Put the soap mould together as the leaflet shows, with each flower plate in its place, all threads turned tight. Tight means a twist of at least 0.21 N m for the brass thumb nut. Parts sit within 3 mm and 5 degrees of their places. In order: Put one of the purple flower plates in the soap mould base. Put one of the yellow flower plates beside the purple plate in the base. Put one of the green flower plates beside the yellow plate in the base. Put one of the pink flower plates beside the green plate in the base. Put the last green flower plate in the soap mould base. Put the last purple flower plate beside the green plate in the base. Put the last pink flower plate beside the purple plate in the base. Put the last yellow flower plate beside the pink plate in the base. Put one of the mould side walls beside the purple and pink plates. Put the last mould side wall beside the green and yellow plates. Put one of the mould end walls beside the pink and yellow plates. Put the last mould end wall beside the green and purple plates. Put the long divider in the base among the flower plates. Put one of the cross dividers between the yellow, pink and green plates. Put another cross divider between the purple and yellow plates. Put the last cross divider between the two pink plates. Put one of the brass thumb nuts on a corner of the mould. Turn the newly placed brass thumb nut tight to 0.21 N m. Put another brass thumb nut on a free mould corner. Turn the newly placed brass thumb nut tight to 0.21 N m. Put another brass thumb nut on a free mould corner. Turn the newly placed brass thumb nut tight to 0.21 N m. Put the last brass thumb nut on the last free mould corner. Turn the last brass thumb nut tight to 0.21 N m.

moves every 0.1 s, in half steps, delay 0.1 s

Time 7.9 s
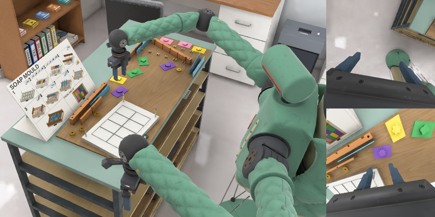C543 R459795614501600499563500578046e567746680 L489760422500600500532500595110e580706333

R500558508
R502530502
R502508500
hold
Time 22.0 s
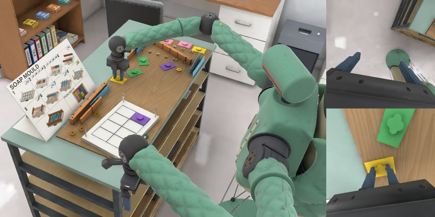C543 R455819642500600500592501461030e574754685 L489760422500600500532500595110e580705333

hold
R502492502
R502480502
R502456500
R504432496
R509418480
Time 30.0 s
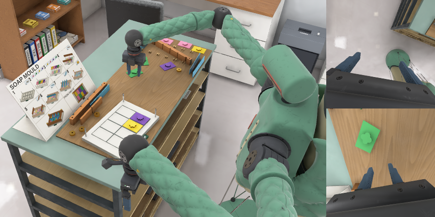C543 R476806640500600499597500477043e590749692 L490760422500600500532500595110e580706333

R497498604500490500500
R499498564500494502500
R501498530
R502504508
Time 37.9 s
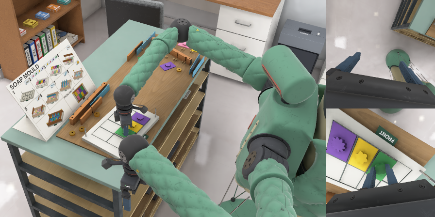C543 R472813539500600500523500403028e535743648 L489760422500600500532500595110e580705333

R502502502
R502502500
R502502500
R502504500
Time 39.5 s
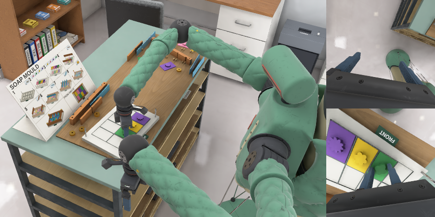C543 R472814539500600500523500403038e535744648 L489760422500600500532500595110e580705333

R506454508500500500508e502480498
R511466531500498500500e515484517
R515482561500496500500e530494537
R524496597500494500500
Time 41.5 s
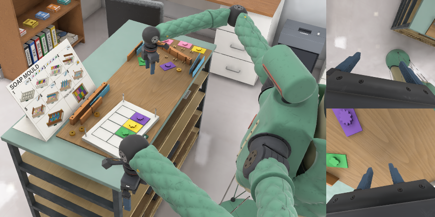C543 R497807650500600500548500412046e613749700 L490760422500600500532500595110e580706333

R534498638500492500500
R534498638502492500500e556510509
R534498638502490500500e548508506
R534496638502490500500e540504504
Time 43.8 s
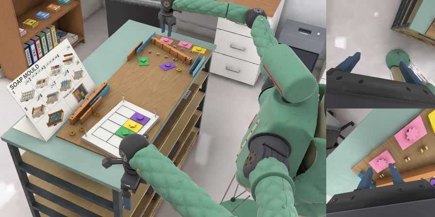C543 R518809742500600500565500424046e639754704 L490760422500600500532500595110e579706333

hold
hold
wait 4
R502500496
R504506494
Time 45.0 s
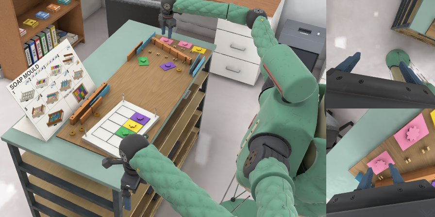C543 R519813741500600500565500424046e640756704 L490760422500600500532500595110e579706333

R502526498
R502512496
hold
hold
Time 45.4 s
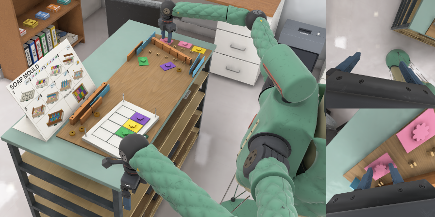C543 R519819741500600500565500424046e640757704 L490760422500600500532500595110e579706333

hold
R500496500500500500460
R500496500500500500460
R500496498500500500460
R502496496500498500460
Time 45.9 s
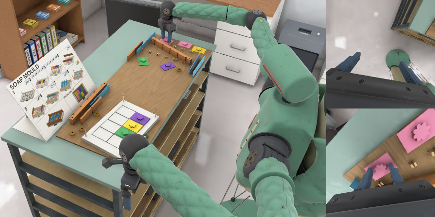C543 R519819741500600500565500424042e640757704 L490760422500600500532500595110e579706333

R502496496500498500490
R502496498500500500490
R500496498500500500490
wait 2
R502496498
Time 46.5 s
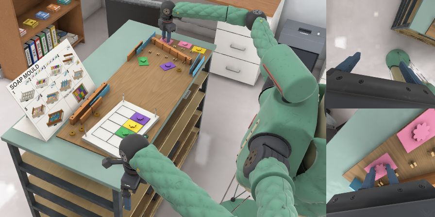C543 R519819741500600500566500425031e639757704 L490760422500600500532500595110e579706333

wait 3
R502486498
R502474498
R500452498
R498436492e492482498
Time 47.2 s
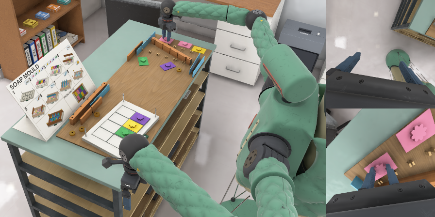C543 R519817741500600500566500425031e640757704 L490760422500600500532500595110e579706333

R493440468e494482498
R487460439500502500500e490490500
R478480405e488494499
R470492378500502500500e482494499
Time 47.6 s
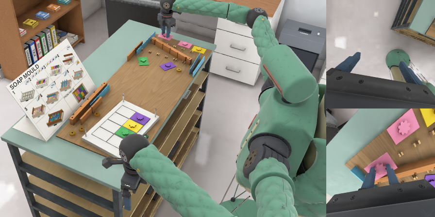C543 R517807733500600500565500424031e640754704 L490760422500600500532500595110e580706333

R466496364e474496499
R466494360e468498499
R466496360498502500500e460496498
R466496360e452490496
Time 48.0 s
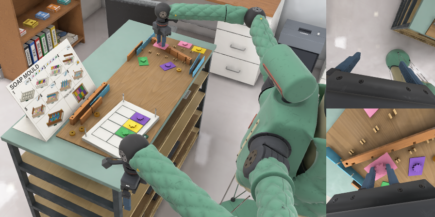C543 R510807706500600501565500424031e637753704 L490760422500600500532500595110e579705333

R466496360
R468498364500502500500
R466496360
R466498362e426486489
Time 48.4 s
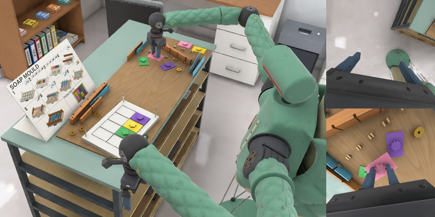C543 R503806678500600501564500423031e628752703 L489760422500600500532500595110e580706333

R466496362498502502500e419484484
R468496364e419486482
R468498364e411492478
R466496364498502500500e401490471
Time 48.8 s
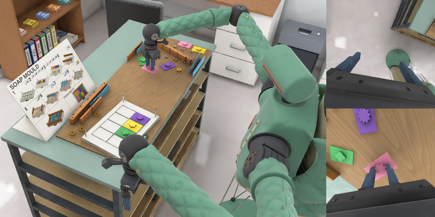C543 R496807649500600500563500422031e614749700 L489760422500600500532500595110e579706333

R466496364e399488467
R468498362e396488461
R468498364e396490457
R468498364500502500500e392492451
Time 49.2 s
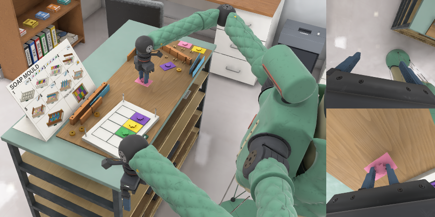C543 R488806621500600500562500422031e595746694 L489760422500600500532500595110e580706333

R468498366e392492445
R468498364e391492437
R468496364500502502500e393492431
R468496368e397494427
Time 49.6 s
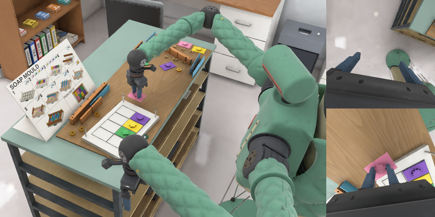C543 R481807592500600500561500421031e573743683 L489760422500600500532500595110e580705333

R468496368e398496421
R468498366498502500500e398498413
R468498366e402500407
R468496366e406500402
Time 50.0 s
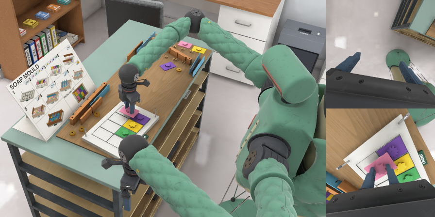C543 R474806565500600500560500420031e552741667 L489760422500600500532500595110e580705333

R468496364e411500398
R470496368500502502500
R473496385
R478498407
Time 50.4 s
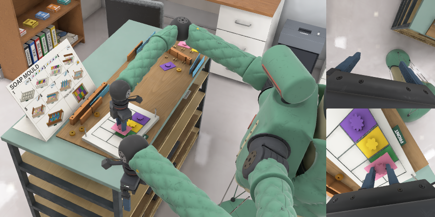C543 R467806537500600501559500419031e535740647 L489760422500600500532500595110e580705333

R487506441
R495518476
R500524496
R502524502
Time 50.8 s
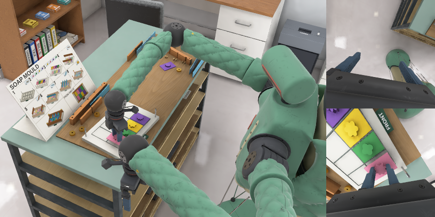C543 R464809526500600500559500419031e527741635 L489760422500600500532500595110e580705333

hold
R502502500
hold
hold
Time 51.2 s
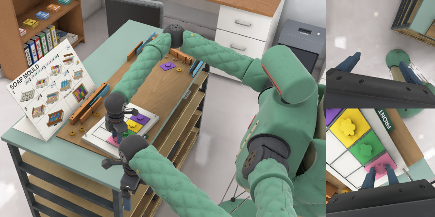C543 R464812526500600500559500419031e527743635 L489760422500600500532500595110e580705333

hold
hold
R504498504
R504498506
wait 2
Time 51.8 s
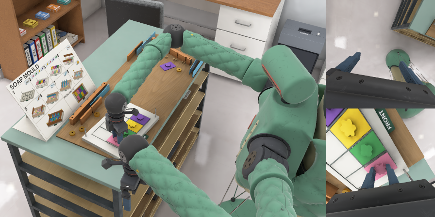C543 R464812526500600500559500419031e527743636 L489760422500600500532500595110e580705333

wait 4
R502498502
R504500502500502500500
R504502500
R502502500
R502502500
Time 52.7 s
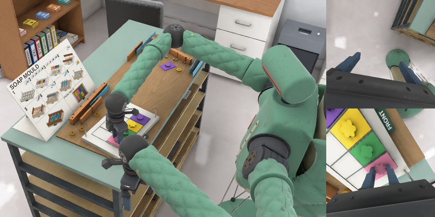C543 R464813527500600500558500419031e527744636 L489760422500600500532500595110e580705333

R502504502
R502504502
R502502502
R504500500
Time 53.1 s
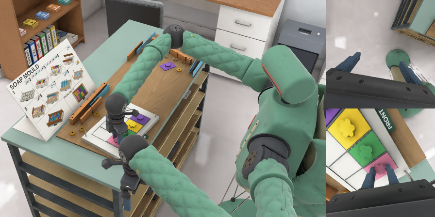C543 R464814527500600500558500419031e527744636 L489760422500600500532500595110e580705333

R504500500
hold
hold
R502498502500500502510
hold
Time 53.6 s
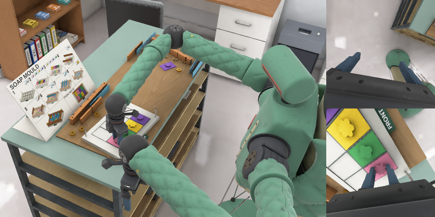C543 R464814527500600500558500419031e527745636 L489760422500600500532500595110e580705333

hold
hold
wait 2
R502488500
R502476500
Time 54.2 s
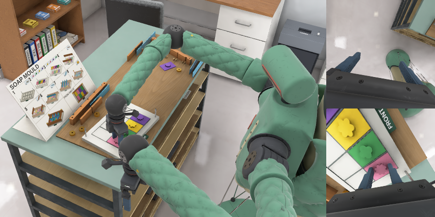C543 R464814527499600500558500419041e527745636 L489760422500600500532500595110e580705333

R502452502
R504432508
R507434530500498500500e513470513
R511450557500496500500e526478535
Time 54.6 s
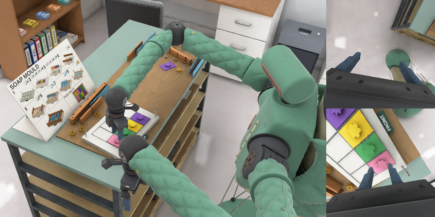C543 R464804528499600500559501419041e528740636 L489760422500600500532500595110e580705333

R514472593500494500500e541492560
R518488621500492500500
R522498639500492498500
R522498639500492498500
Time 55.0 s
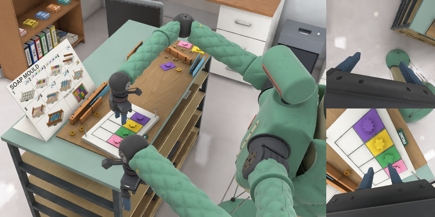C543 R467800548499600500562501422041e537737650 L489760422500600500532500595110e580705333

R520498637500492500500
R520498633500492500500e575512576
R522498635500492500500e577510570
R522496637500492500500e579510566
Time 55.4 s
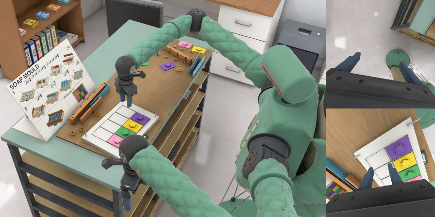C543 R471800576500600500567500426041e554740668 L490760422500600500532500595110e580705333

R522498639500492500500
R520496639502492500500
R520498635502492500500
R520498639500492500500e576514546
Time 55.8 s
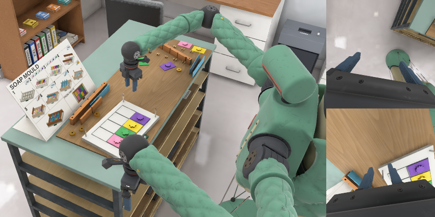C543 R475800605499600500571500430041e572742682 L490760422500600500532500595110e580706333

R520498637500490500500e572512539
R520496639500490500500e570512535
R522498639502492500500e561516529
R522498639502492500500e561516527
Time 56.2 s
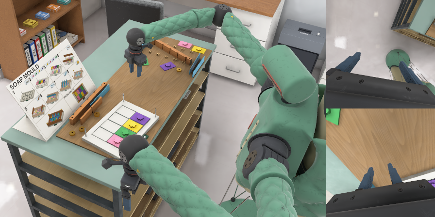C543 R479800634499600499576500435041e589745692 L489760422500600500532500595110e580706333

R522498637500492500500e557512523
R520498635500492500500e551510518
R520498635502492500500e541510514
R520498635502492500500e535512512
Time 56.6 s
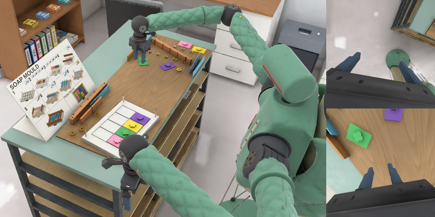C543 R483800662500600499579500439041e603747697 L490760422500600500532500595110e580706333

R518498621500494500500e530512509
R516504597500494500500e518506505
R509522558e504510502
R505536526502498500500
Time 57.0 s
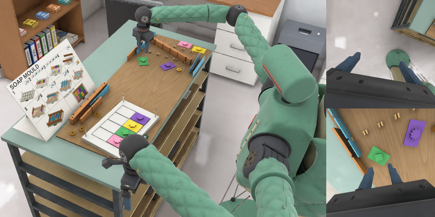C543 R486801685500600499582500443041e611749700 L490760422500600500532500595110e580706333

R502536506
R502528500
hold
R502502500
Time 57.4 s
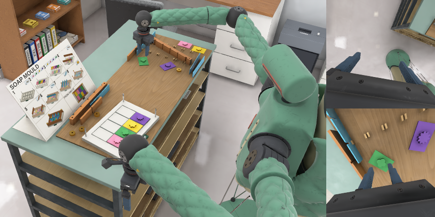C543 R486808687500600500582500443041e612751700 L489760422500600500532500595110e580706333

hold
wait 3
R502498496
hold
hold
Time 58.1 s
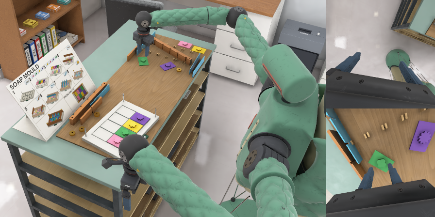C543 R486808686500600500582500443041e612752700 L489760422500600500532500595110e580706333

hold
R500498498
hold
hold
R502496500
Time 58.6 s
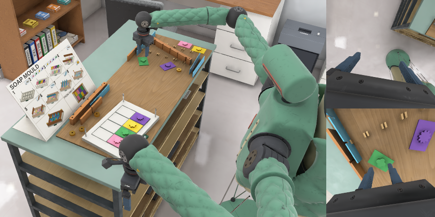C543 R486809686500600500582500443041e612752700 L489760422500600500532500595110e580706333

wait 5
R504502500
R506508500
R506520500
R504532500
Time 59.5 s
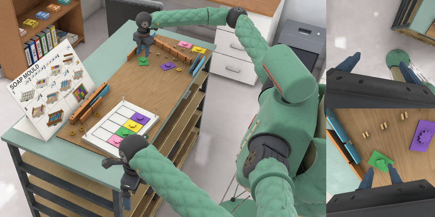C543 R486810686500600500582500443041e612752700 L490760422500600500532500595110e580706333

R502540500
R502540500
R502528500
R502512500
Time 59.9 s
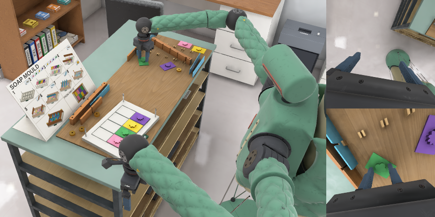C543 R486818686500600500582500443041e612755700 L489760422500600500532500595110e580706333

R504502498
hold
R502498500
hold
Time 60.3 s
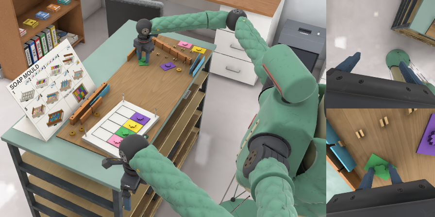C543 R486819686500600500582500443041e612756700 L490760422500600500532500595110e580706333

hold
hold
R502496500500500500460
hold
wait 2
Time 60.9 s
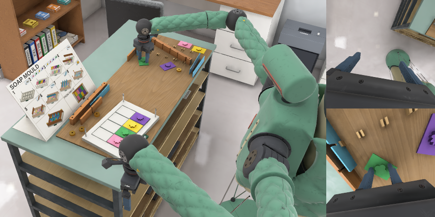C543 R486819686500600500582500443030e612756700 L490760422500600500532500595110e580706333

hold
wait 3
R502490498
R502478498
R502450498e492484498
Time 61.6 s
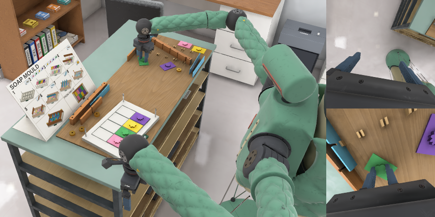C543 R486819686500600500582500443028e612755700 L489760422500600500532500595110e580706333

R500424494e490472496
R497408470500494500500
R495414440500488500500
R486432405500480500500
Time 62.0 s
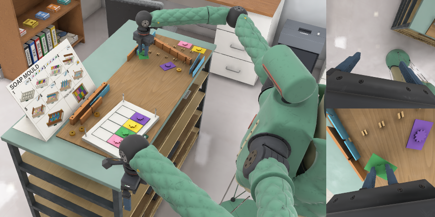C543 R486804682500600500584500445028e612751700 L490760422500600500532500595110e580706333

R484462381500474500500e445482483
R482484367500470498500e441486481
R480492363500470500500e431488477
R482498363498470500500e429494475
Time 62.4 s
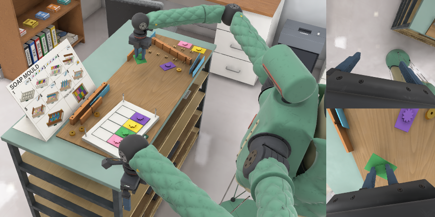C543 R482797657500600501593500462028e604746697 L489760422500600500532500595110e580706333

R482496363498470500500e423494470
R482498361498470500500e419494466
R480498361500470500500e416494462
R482498363500470500500e412494456
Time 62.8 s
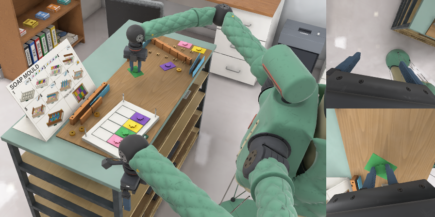C543 R478797629500600500598500483028e590744692 L489760422500600500532500595110e580706333

R480496363498470500500e410496452
R482498363498470500500e410498448
R482498363498470502500e409496442
R484498371500470502500e411498438
